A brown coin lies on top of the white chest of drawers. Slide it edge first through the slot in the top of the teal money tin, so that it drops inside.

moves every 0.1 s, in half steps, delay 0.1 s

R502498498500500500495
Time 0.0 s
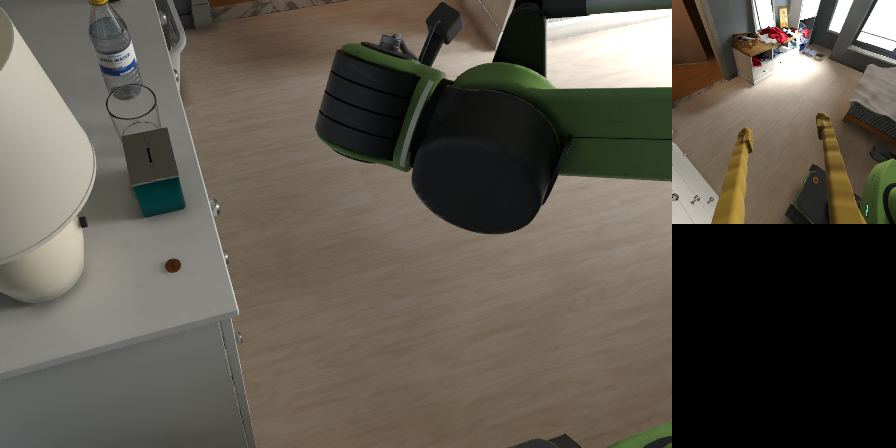C556 R547633383551559563585473455096e632546281

R497510508496500501500
R490532523487500504486
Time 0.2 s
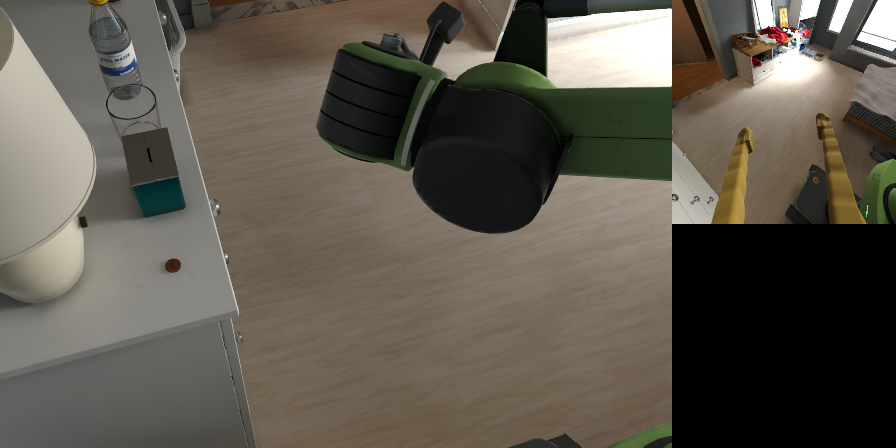C556 R547634383551559562585473456093e632546281

R481552543476502508500
R474564557469502513486
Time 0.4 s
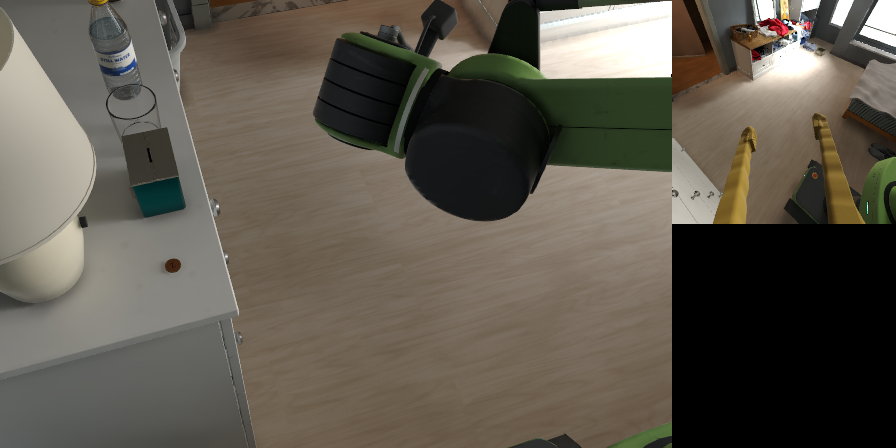C556 R545638387550564558586472457082e630546282

R467568564467498517500
R462566561468496519485
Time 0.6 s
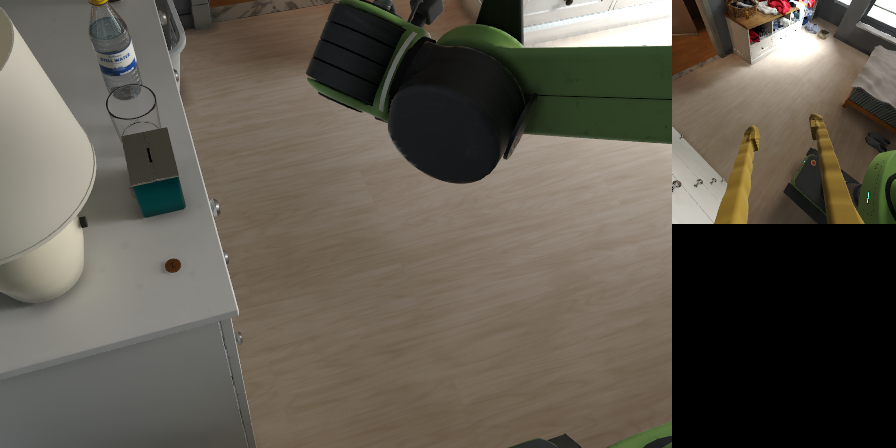C556 R542646394547573549587471460074e623546286

R452560555470494521500
R441556549472490524485
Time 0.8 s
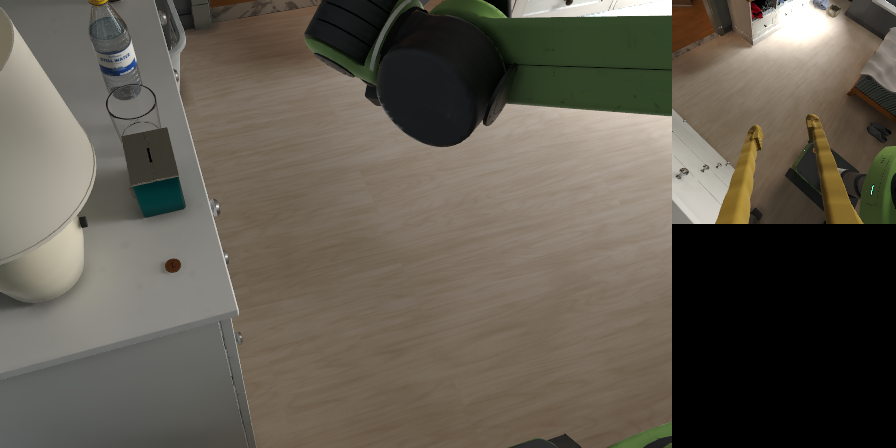C556 R537653400541582541589473465064e617546291

R429554537474486524500
R417552527478484525488
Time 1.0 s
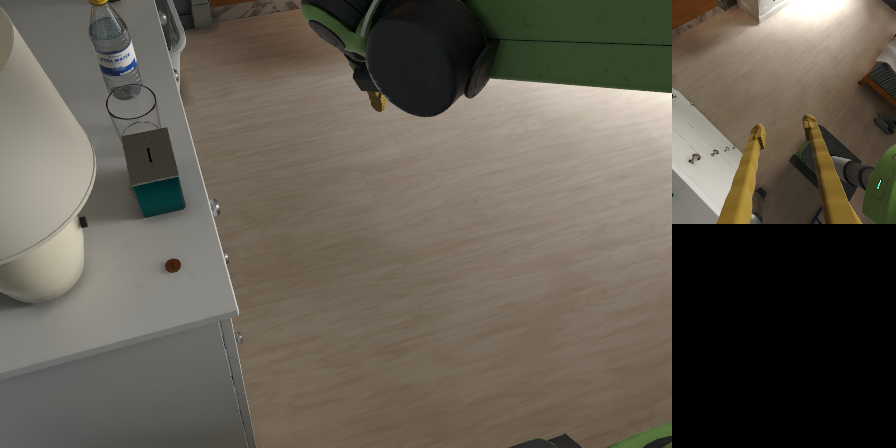C556 R531660406532589533593477471054e612547296

R407548513480484525500
R403544500482482525497
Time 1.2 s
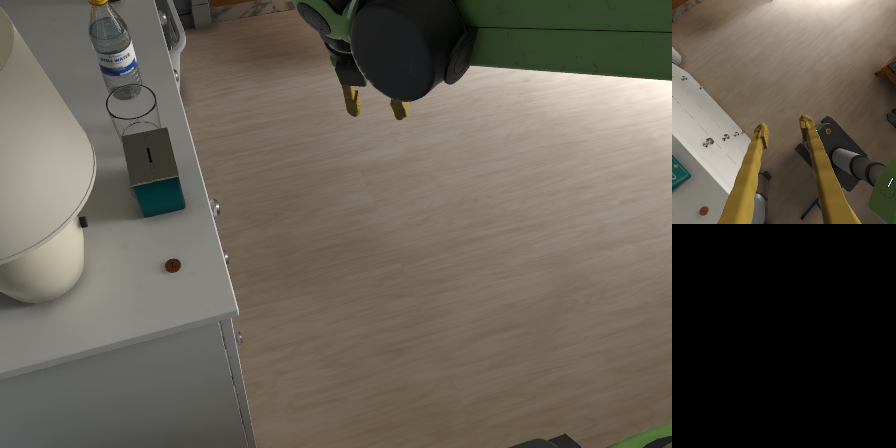C556 R521666409523594527596483478046e606549301

R401544488484480524500
R400542479486480522500
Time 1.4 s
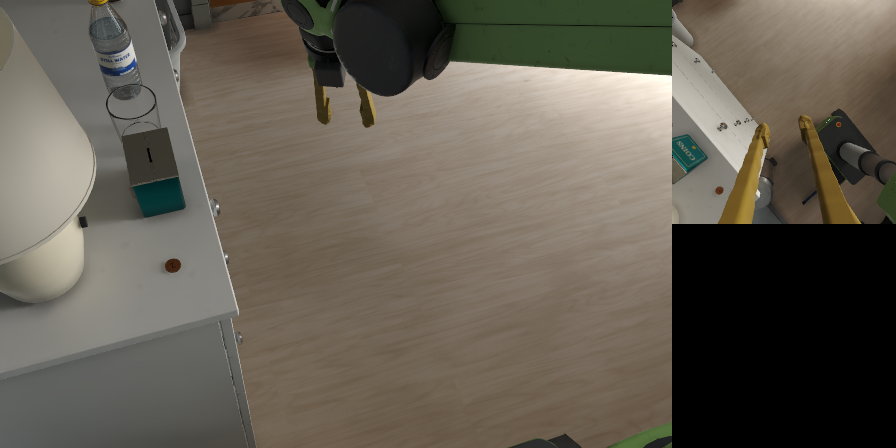C556 R510671409513597521598490486045e602551306

R401540472487480520500
R403540464489480518500
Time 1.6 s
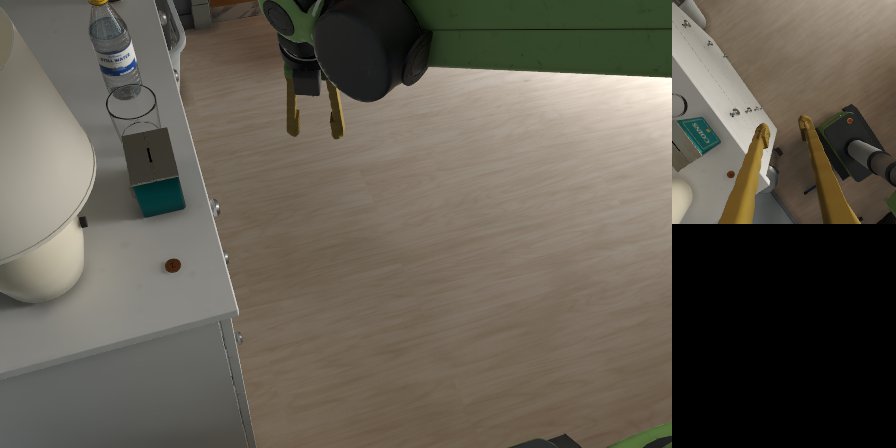C556 R499676406504598517600497493045e597552309

R404542456489482518500
R407540452489482518500
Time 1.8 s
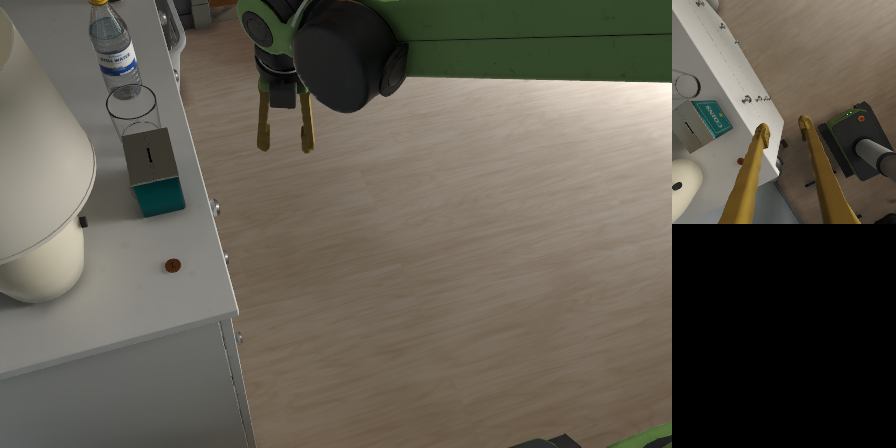C556 R489680403497599513600503501045e592554312

R409540449489482516500
R414542443491482517500
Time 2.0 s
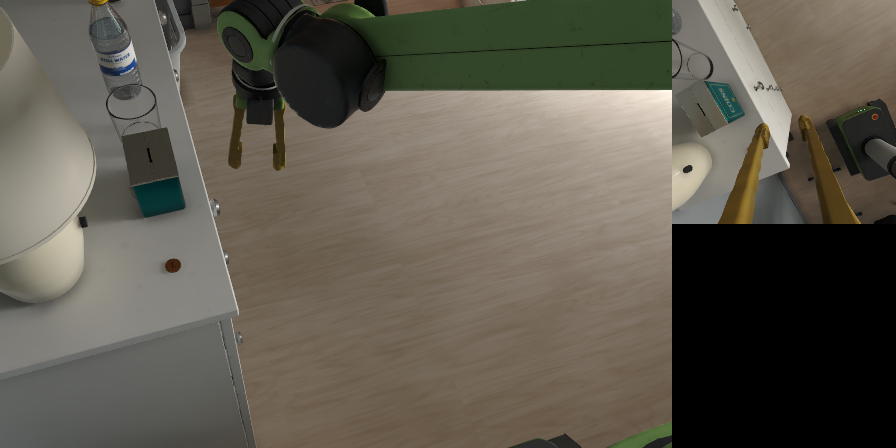C556 R478685398490599508599510507045e588556314

R416544442491482517500
R419544440491482515500
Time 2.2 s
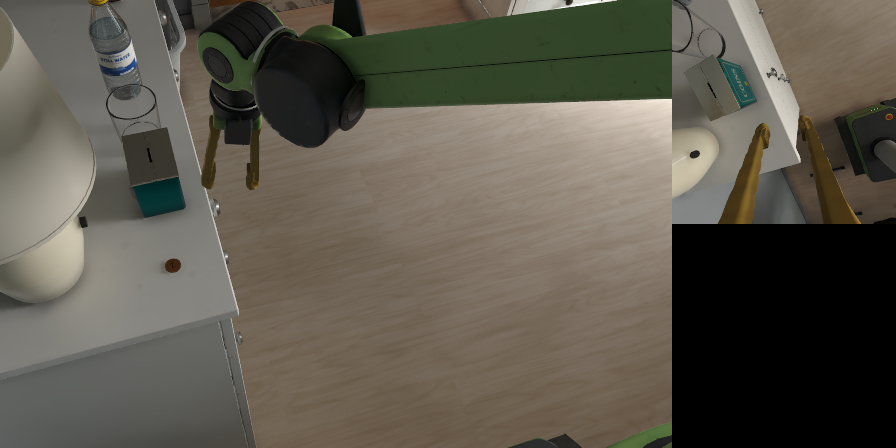C556 R469690392484599504598516513045e583559315

R419546438491482515500
R426546435492484513500
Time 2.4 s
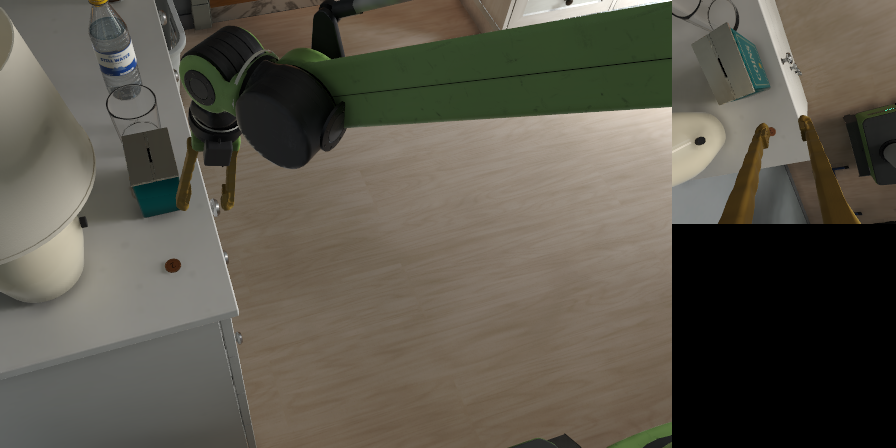C556 R460695386479598500596521519045e578561316

R433544438492486513500
R440542444492488511500
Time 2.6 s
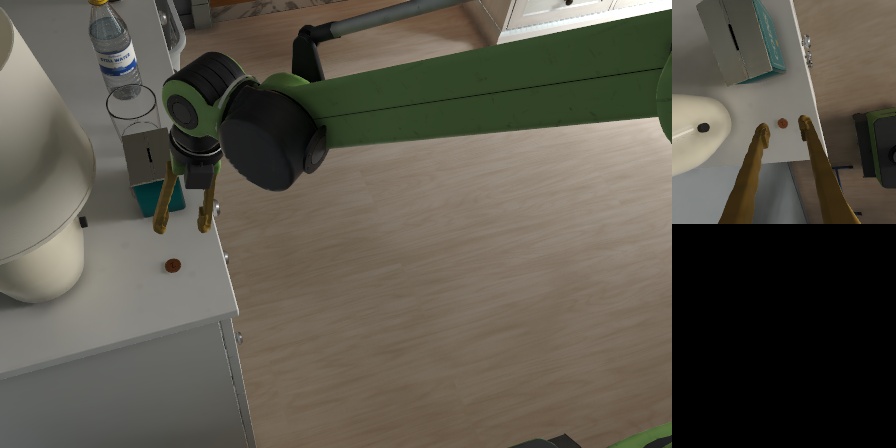C556 R452701379474597496594526524045e573564317

R455532454494490509500
R467524464495492507500
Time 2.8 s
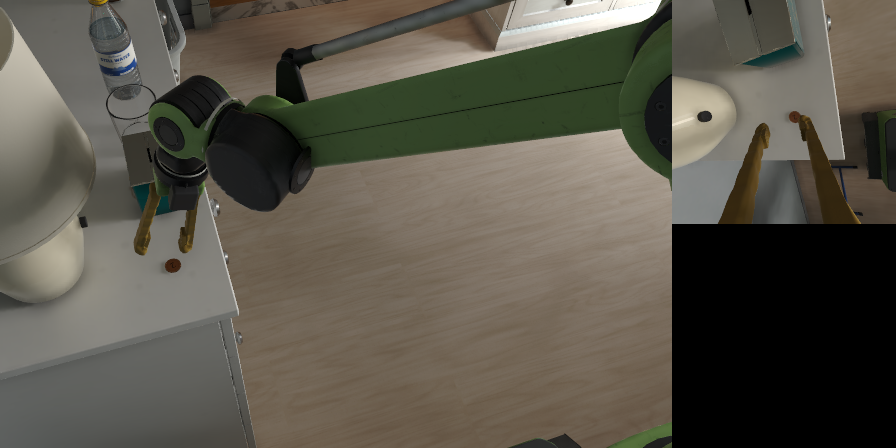C556 R446705373471595492591530527045e568567317

R482514477497494506500
R492506489
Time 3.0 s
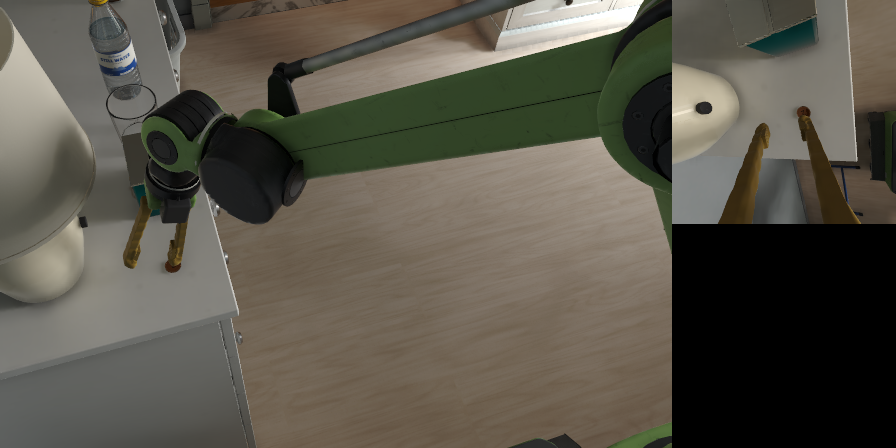C556 R443708370469595490590532529045e565568318

hold
hold
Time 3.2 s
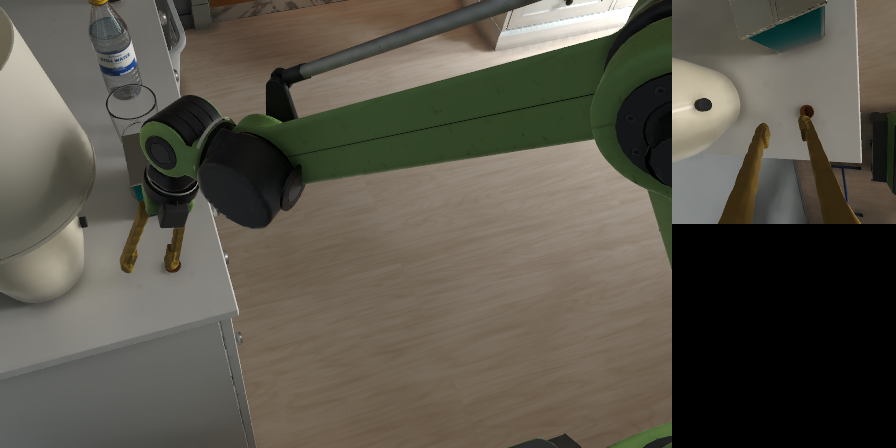C556 R442708369468594490589533530045e564569318

hold
hold
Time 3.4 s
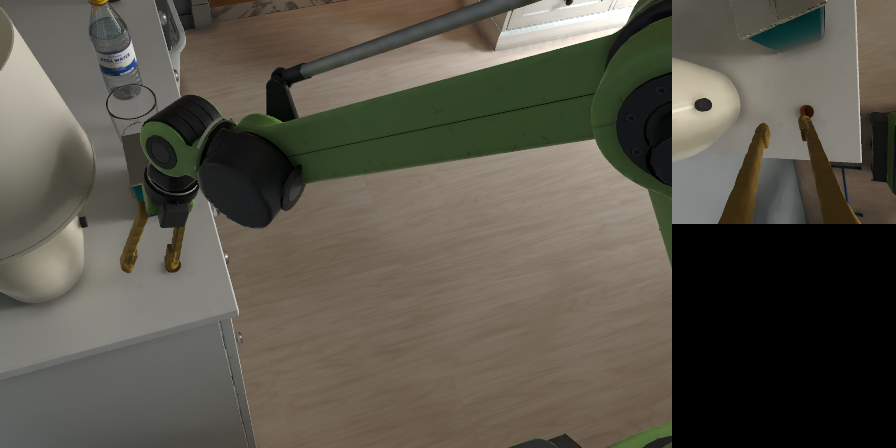C556 R442708369468594490589533530045e564569318

hold
R500496498
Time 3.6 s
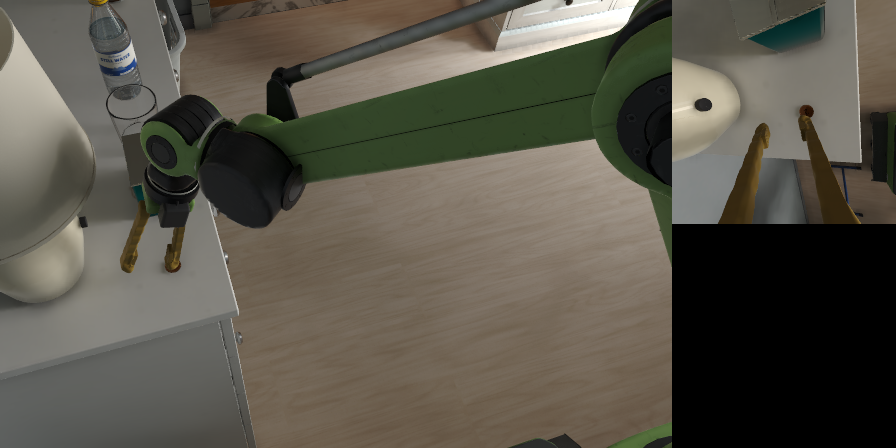C556 R442708369468594490589533530045e564569318

R501496496
hold
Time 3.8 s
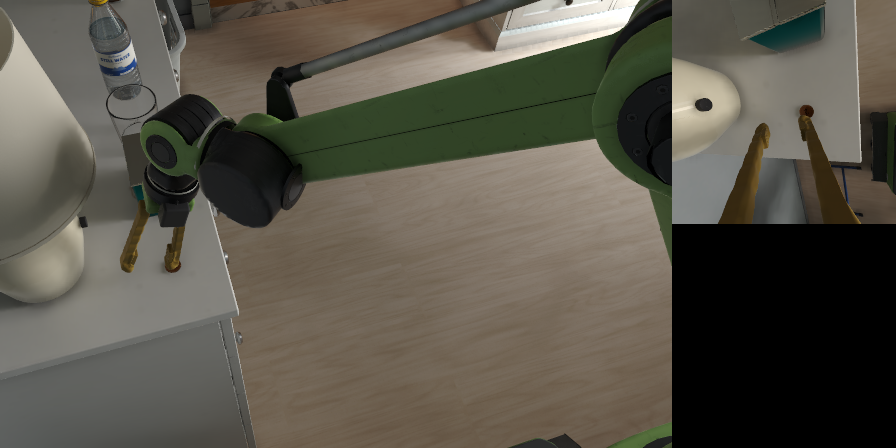C556 R442708369468594490589533530045e565569318

hold
hold
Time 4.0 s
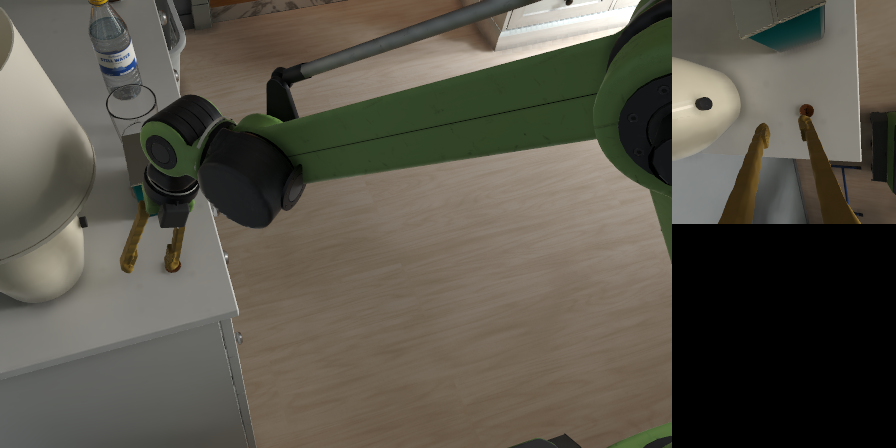C556 R442708369468594490589533530045e565569318

R498498500
R496502501
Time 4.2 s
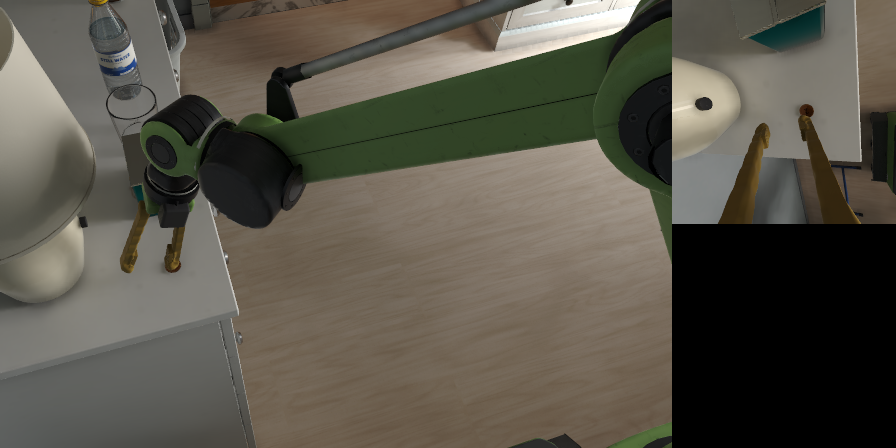C556 R442708369468594490589533530045e565569318

R493504503
R493506503
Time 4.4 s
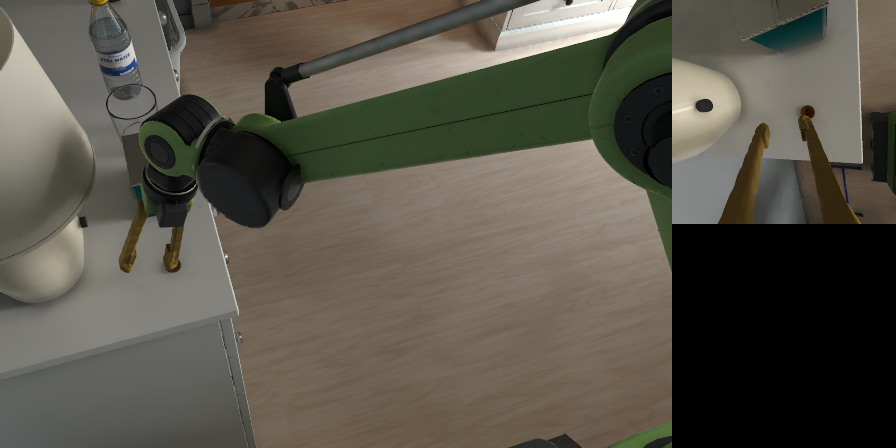C556 R441709370468594490589533530045e564569318

R494506501498500500500
R494506501
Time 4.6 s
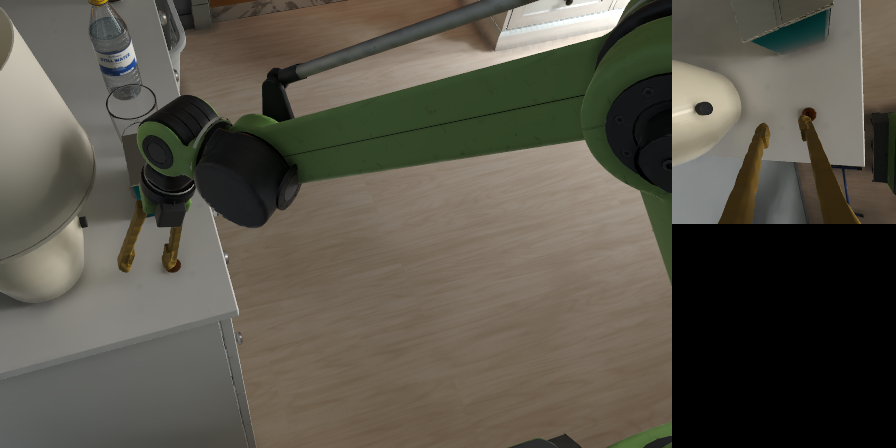C556 R441709370468594490590533530045e563570318

R496506501
R498506500
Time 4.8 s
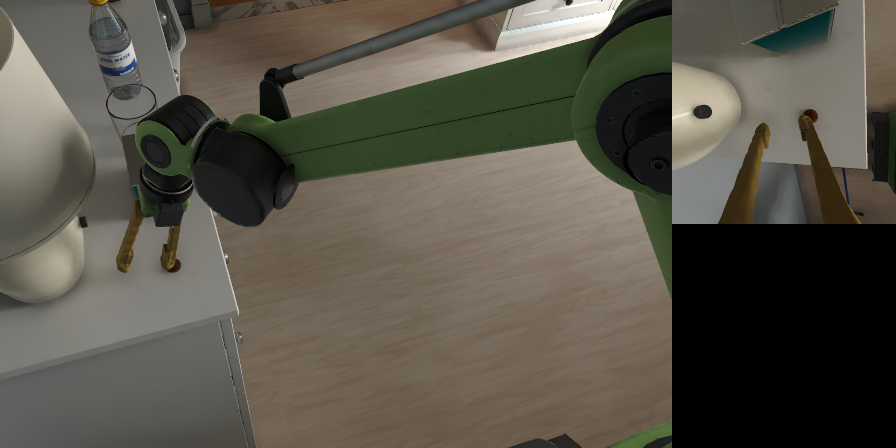C556 R440710371469594489590533530045e562571319

R498506500
R500504498
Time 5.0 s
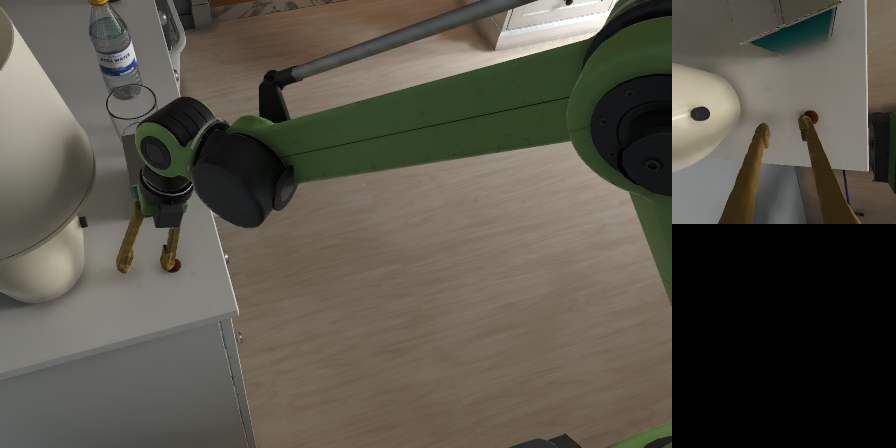C556 R440711371469594489590533530045e562571320

R500504498
R500504498
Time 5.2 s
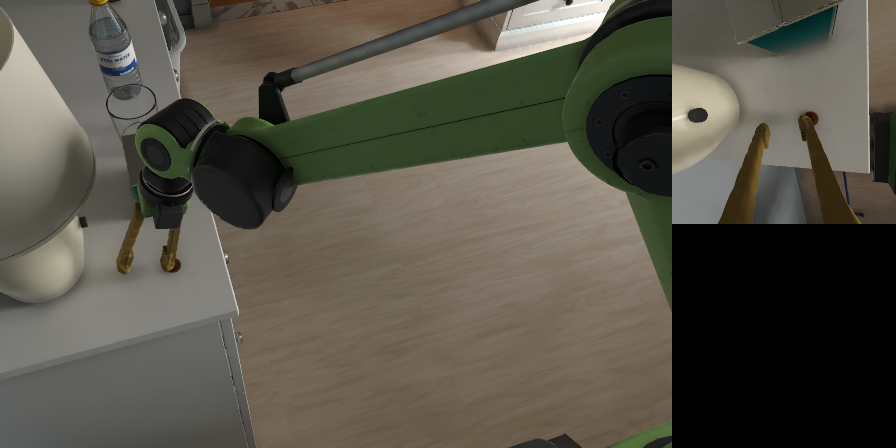C556 R440712371469594489590533530045e561572320

R500508498
R500508498
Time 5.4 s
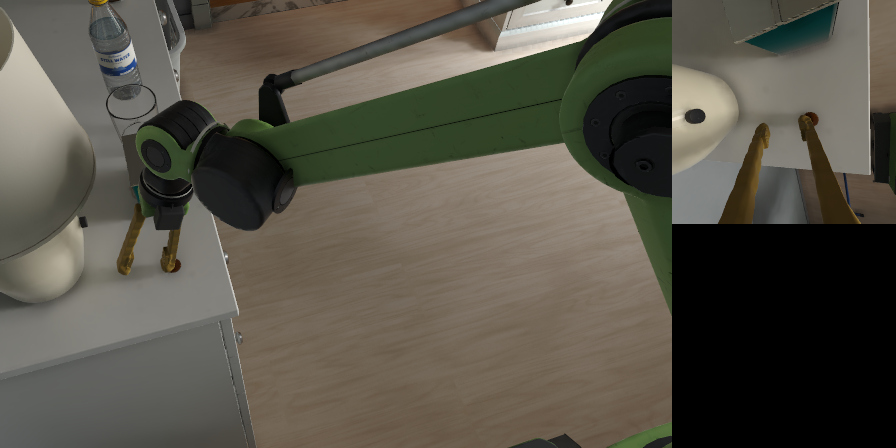C556 R440713371469594489590533529045e561572320

R500510498
R500498498
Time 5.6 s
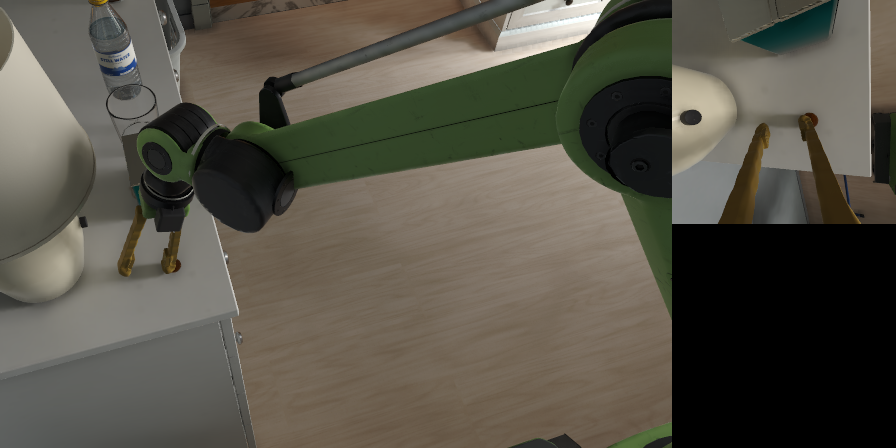C556 R440714371469594489590533529045e560572320

hold
hold
